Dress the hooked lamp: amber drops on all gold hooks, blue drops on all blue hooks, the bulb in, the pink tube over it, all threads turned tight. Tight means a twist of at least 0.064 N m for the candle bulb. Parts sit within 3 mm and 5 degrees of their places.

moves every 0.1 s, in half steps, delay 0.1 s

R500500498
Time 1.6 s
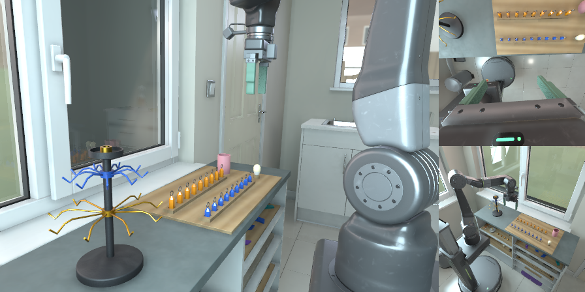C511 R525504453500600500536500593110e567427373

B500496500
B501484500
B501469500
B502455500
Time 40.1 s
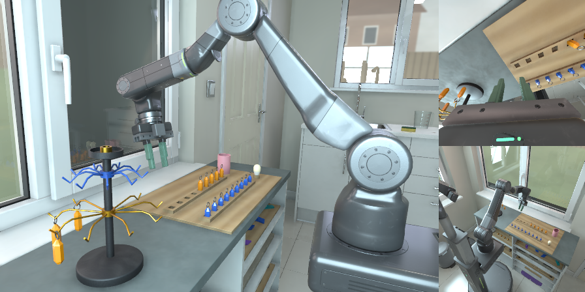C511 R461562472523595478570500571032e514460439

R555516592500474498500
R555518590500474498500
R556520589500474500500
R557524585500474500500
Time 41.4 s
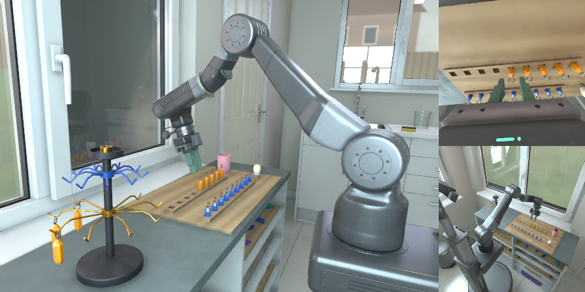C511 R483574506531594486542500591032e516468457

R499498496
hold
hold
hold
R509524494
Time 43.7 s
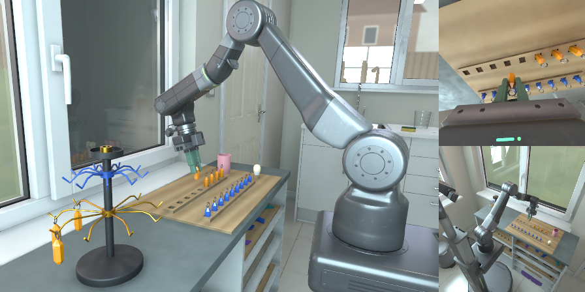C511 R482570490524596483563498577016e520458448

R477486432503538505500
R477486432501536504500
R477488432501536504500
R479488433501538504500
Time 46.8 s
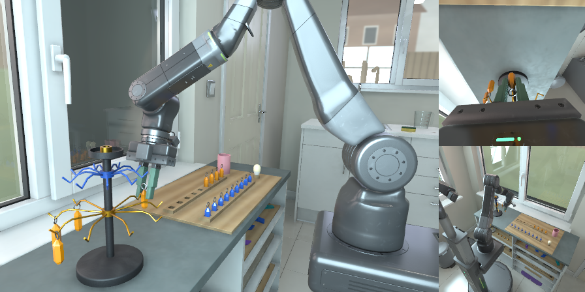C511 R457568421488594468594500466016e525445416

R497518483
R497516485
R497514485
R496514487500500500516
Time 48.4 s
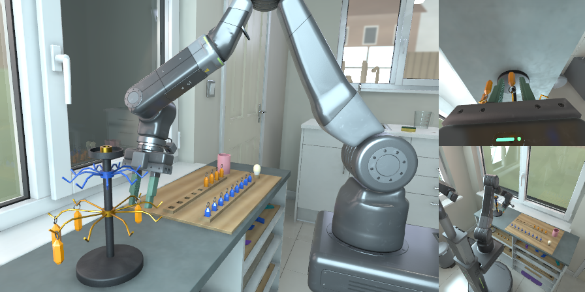C511 R457568420488594468594500466032e526444416

R532442567509484508500
R536472576514474511500
R536492576516470513500
R534500574515468515500
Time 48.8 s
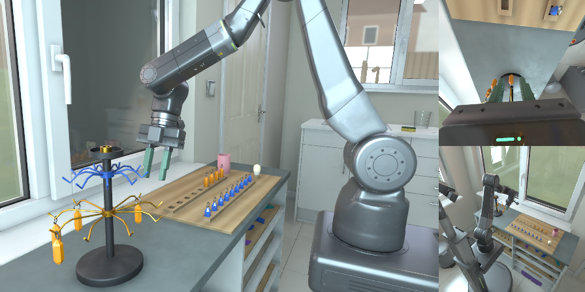C511 R463557435486595473598509480032e535440420

R535504572518468514500
R533506570518468512500
R533506568518468512500
R533506568518468512500
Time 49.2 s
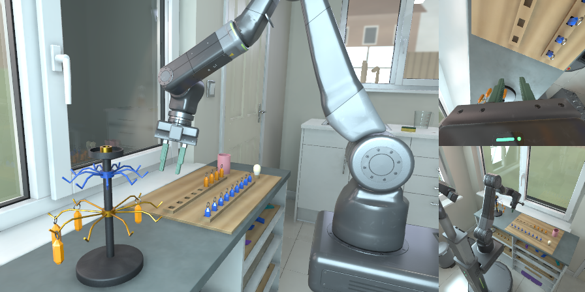C511 R470559451482596481598519506032e539439425

R533508568520470510500
R533510568520470510500
R533510568518468510500
R533510568519468508500
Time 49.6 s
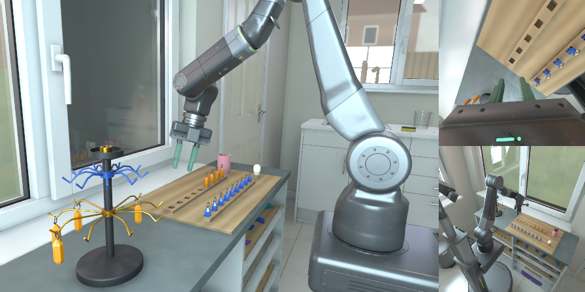C511 R477561466477597489592525532032e541438430

R533508568521468506500
R532508567521468506500
R532510567521468506500
R533512568521468506500
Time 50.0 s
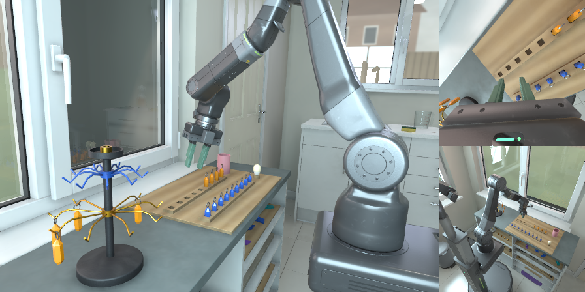C511 R484563481474596498579523556032e543439435

R533512568522468504500
R532512567522470504500
R530512567524470503500
R532514567524470503500
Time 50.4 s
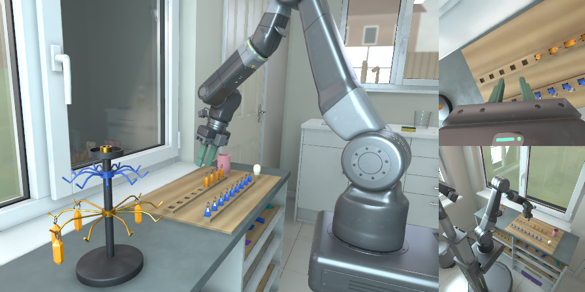C511 R490566496470595506563515576032e544441442

R530518565522470502500
R524522562520472500500
R513528547516480501500
R500532529510488500500
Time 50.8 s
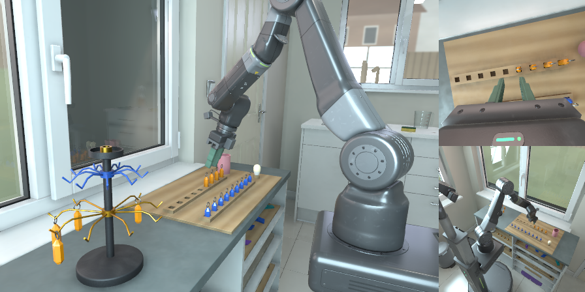C511 R496570510467593514545503589032e544445450

R498520512
hold
hold
hold
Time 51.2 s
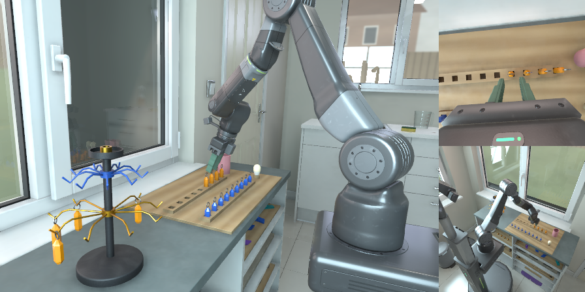C511 R495574513466593515542500591032e542446452

hold
R501498496
R501498494
hold
hold
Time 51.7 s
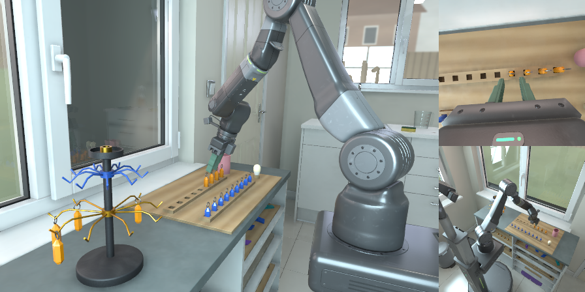C511 R495574512466593515542500591032e542446452

R500498498
hold
R496512499
R487536504
R482552507
R482550509
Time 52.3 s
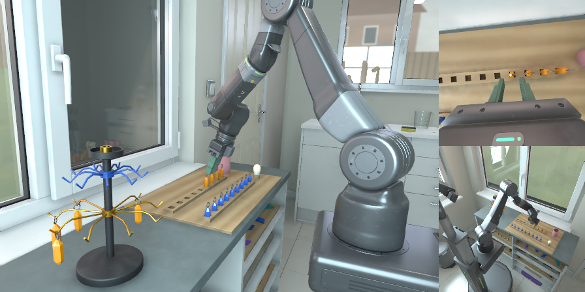C511 R493579513466593515542500591032e538451456

R489536506502500502468
R496518501
R500504498500500500500
hold
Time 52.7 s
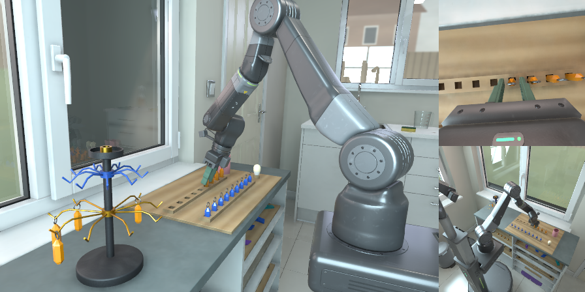C511 R491586514466593516542500591032e535454459

hold
hold
hold
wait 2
R500478498
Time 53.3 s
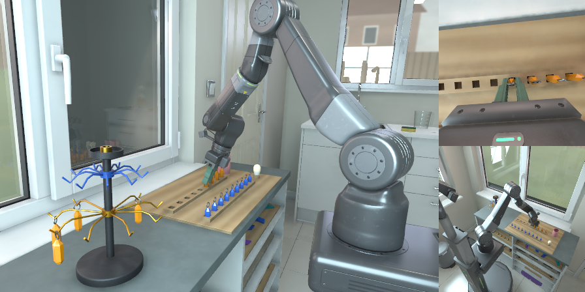C511 R491586514466593515542500591016e535454459

R499458496
R499438475500494498500
R496432450500486498500
R492444419500480498500
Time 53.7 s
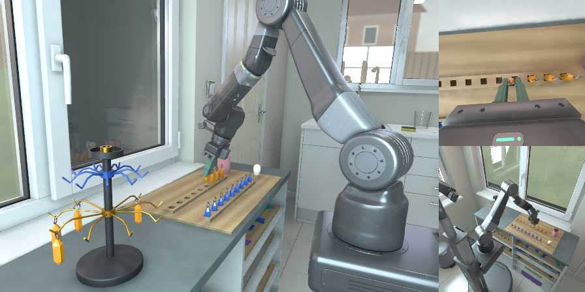C511 R490575509466593514537500593016e540447451

R488464398499474496500
R486476387499470496500
R486482385498470498500
R488484385498470498500
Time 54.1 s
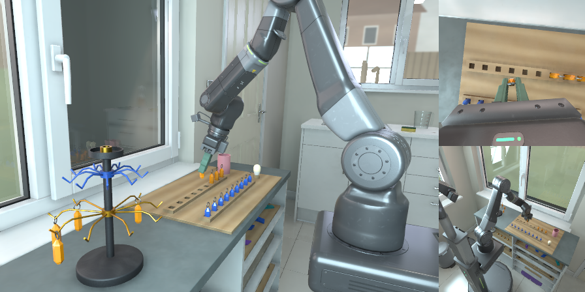C511 R487569486466594507517499598016e543440437

R488486387498470498500
R486488387498470500500
R486488385498470500500
R488488385498468500500
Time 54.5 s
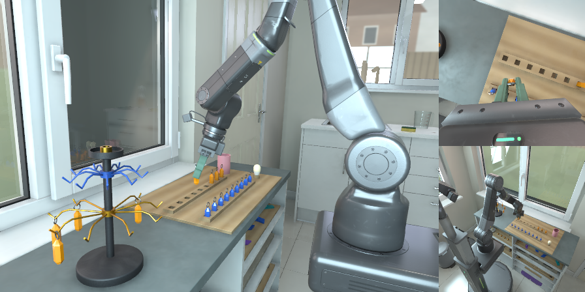C511 R484566459467594498492499600016e545436426

R488490387498468502500
R486490387497470504500
R484490387498470502500
R484492387498470502500
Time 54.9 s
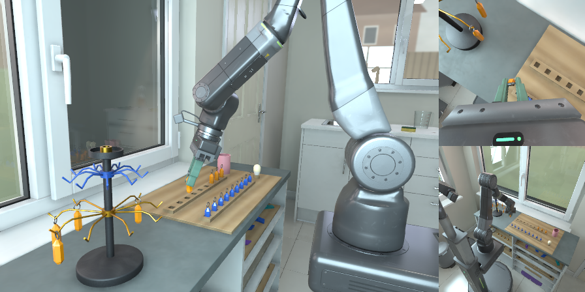C511 R481564437467594490472500596016e548433416

R484494387497470504500
R481498390497472505500
R477504400499476504500
R474514427499484504500
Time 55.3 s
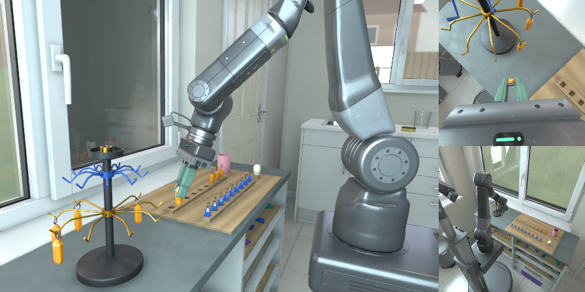C511 R477564414468593483453500588016e548433408

R474518456498492502500
R485514483498496502500
hold
hold
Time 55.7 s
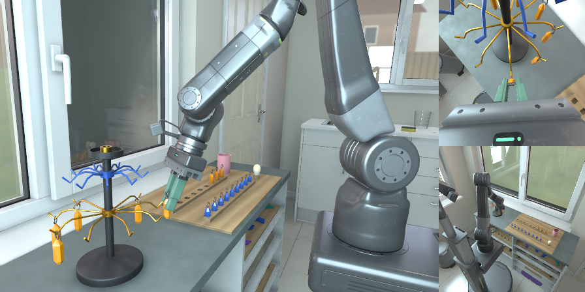C511 R473567408467593481449500586016e543435406

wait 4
R502500502
hold
R500498502
hold
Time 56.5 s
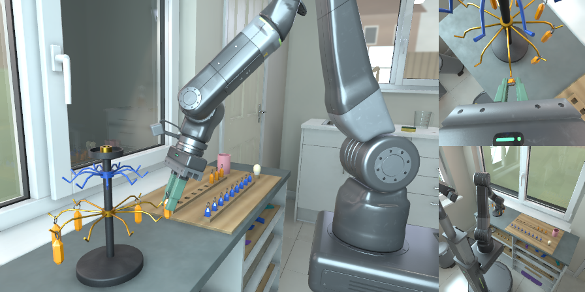C511 R473567408467593481449500586016e543435406

hold
R495508497
R489518494
R485520491
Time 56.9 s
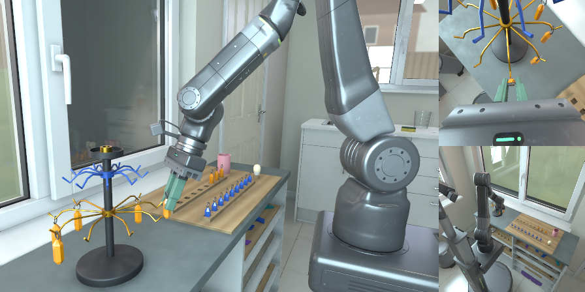C511 R472568408467593481449500586016e540436406

R487516491
R489514494
R489514494500500500516
R491512494
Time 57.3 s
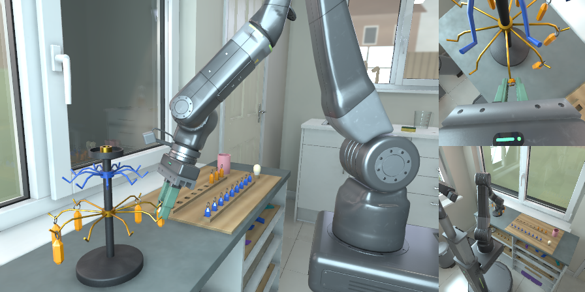C511 R469572406467593481449500586016e535439405

R495510495
hold
hold
hold
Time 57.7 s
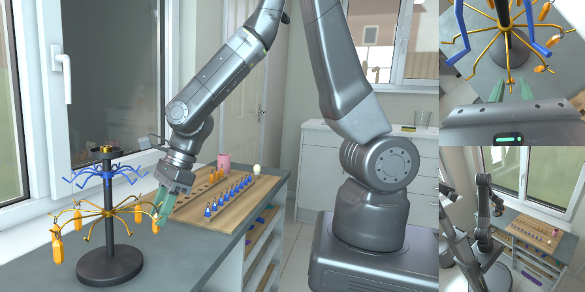C511 R468574405468593481449500586032e534440404

hold
hold
R513476507
R524452515
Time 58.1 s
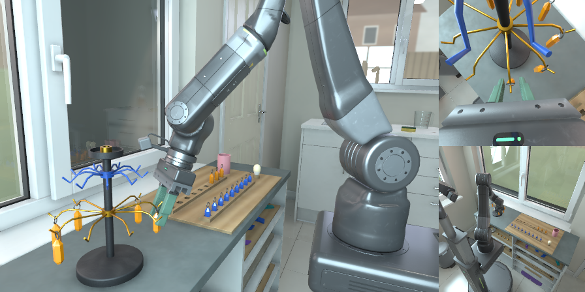C511 R469572406468593481449500586032e536439404

R537430528500502500500
R545422541500506500500
R546442568500512498500
R539472593501520496500
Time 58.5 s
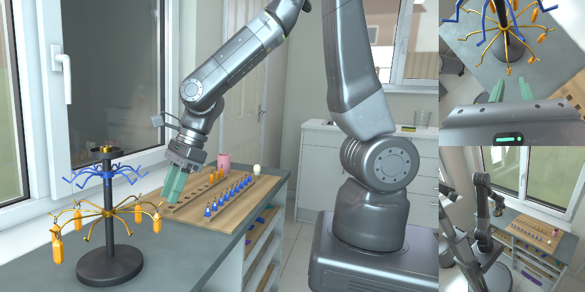C511 R477558415467593483454500589032e553431408

R532494608501526496500
R529504612501528496500
R529508612503528496500
R528510614503528496500
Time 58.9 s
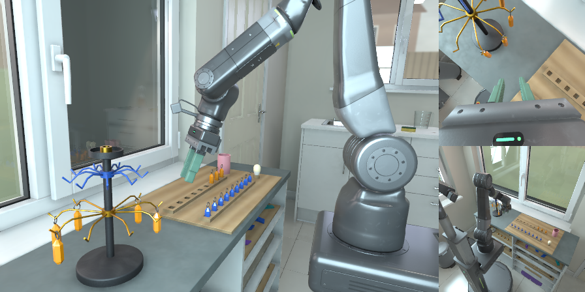C511 R483558436467594488469501595032e555431415

R528512614502528498500
R527514613502528498500
R525514613502528498500
R527514613502528498500
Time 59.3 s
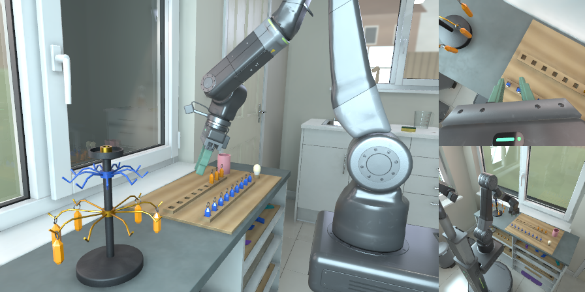C511 R489560460466594496490500599032e552433424

R527514613502530500500
R525514613502530500500
R525514613502528502500
R525516613502528502500
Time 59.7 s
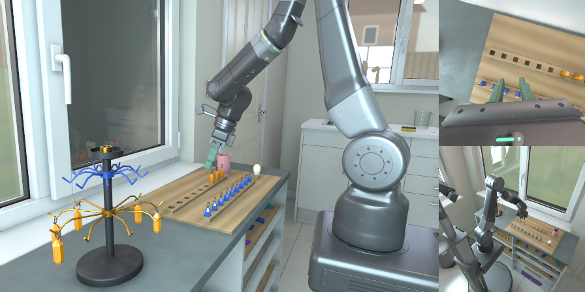C511 R494563485466594504511500599032e550437436

R525518611502528502500
R523518611502528502500
R521522608504528503500
R517526599504524503500
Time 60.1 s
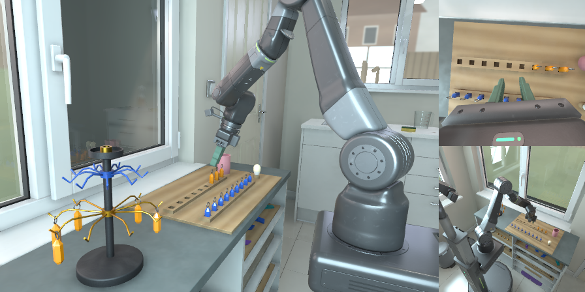C511 R499567509466593511531500595032e547443450

R507530569502516502500
R499532538502510502500
R497520514
hold
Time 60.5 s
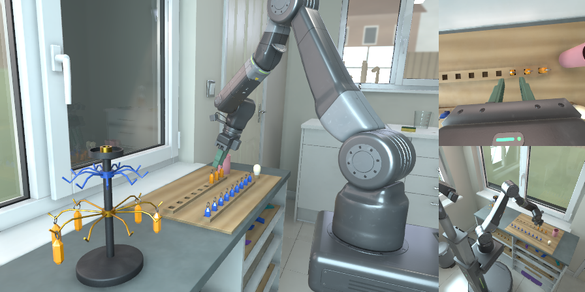C511 R500574523466593515542500591032e545448458

R501498496
hold
hold
hold
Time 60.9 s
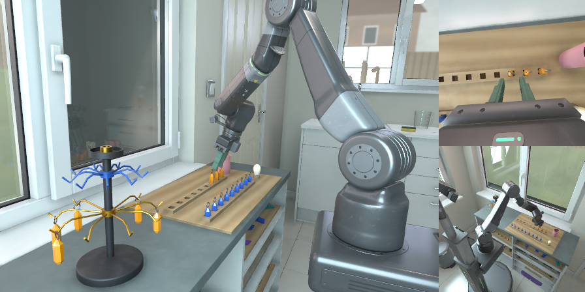C511 R500574523466593516542500591032e544448458

R501496496
hold
R501498496
R501498496
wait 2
R491524502
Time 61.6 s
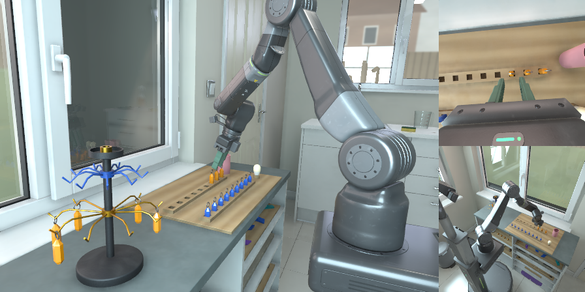C511 R500574523466593516542500591032e544448458

R483548505
R480556506
R485546505500500500468
R491526502
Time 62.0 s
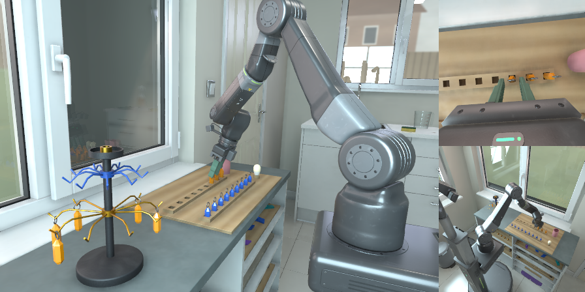C511 R496585524466593516542500591032e538455464

R496508499
hold
hold
hold
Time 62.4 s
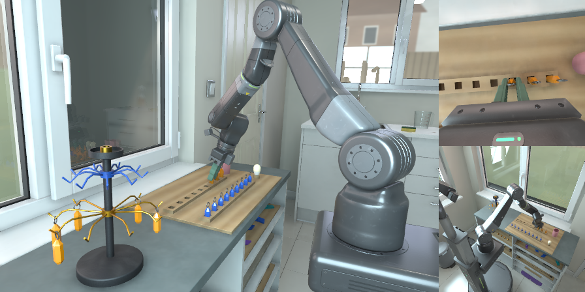C511 R495586524466593516542500591016e538456464

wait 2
R502480498
R501460494
R499442473
R496434450500498500500
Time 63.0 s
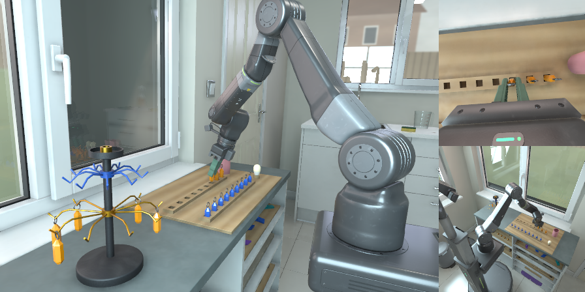C511 R495579523466593516542500591016e540452460

R493446421500496500500
R491466400498494498500
R491480392498494498500
R491484390500494500500
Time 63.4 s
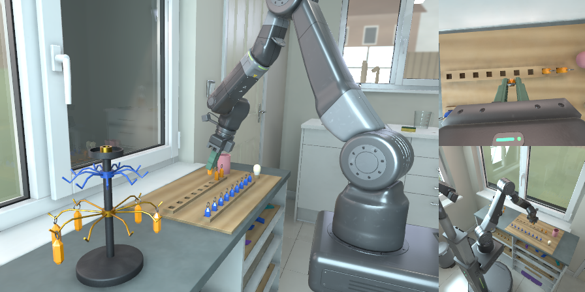C511 R493571503466593514539500592016e543443445

R491484390500494500500
R489486390498494500500
R489488390498494500500
R491488390500492500500
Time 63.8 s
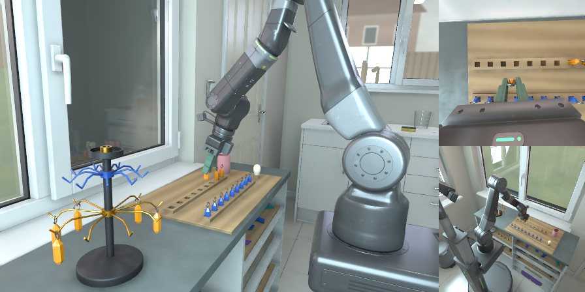C511 R491567476466593513534500594016e546437431

R491490390500492500500
R491490390498494500500
R491490390498494500500
R491490390498494500500
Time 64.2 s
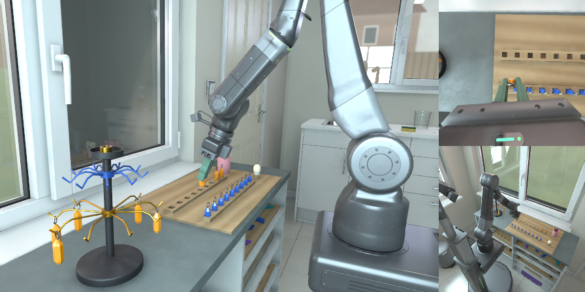C511 R489566456466593511530500595016e550433419

R489492390498494500500
R489492390500494500500
R489494390500494502500
R489494390498494502500
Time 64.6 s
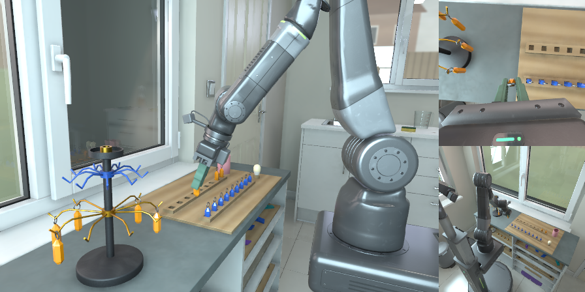C511 R486564429465593510525499597016e553431408

R489496392498494500500
R487496391500494500500
R485496391500492502500
R485498391497492504500
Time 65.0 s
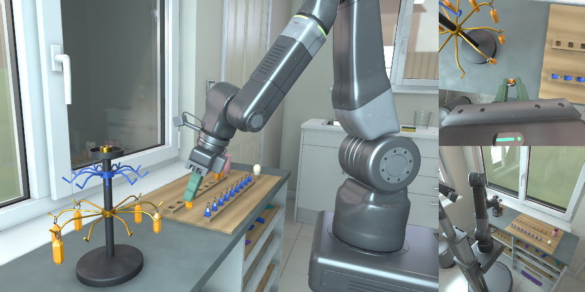C511 R484563408465593509521499598016e554431400

R482504395498494502500
R478508404500496502500
R472516435500496502500
R473522470
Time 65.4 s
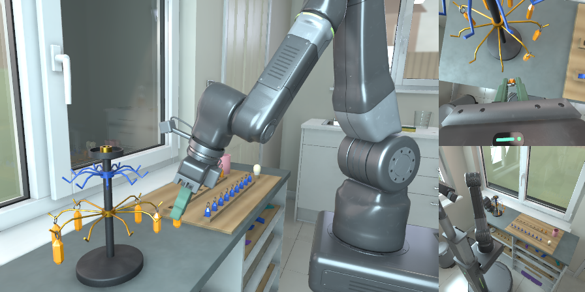C511 R479565388463593507517499598016e550434392

R481516492
hold
hold
hold
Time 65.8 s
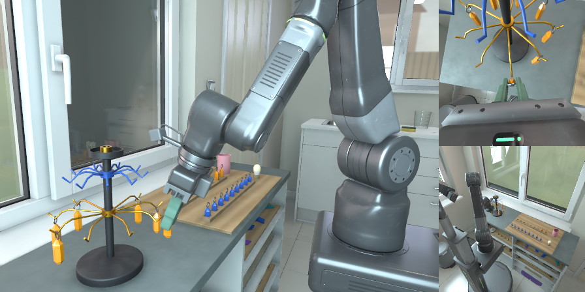C511 R477567387463593506517500599016e546435390

hold
hold
R501500506
hold
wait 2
